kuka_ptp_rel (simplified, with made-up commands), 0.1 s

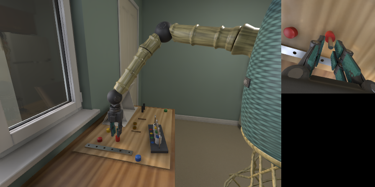R joints 104 14 32 88 -65 -39 -49, 777 -95 84, 0 0 -100, -97 -23 0, 26. Torso joints 825. Base. Camera 331 539 563, 39 -88 -28, -91 -41 1

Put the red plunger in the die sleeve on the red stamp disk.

GRIP(0.3)
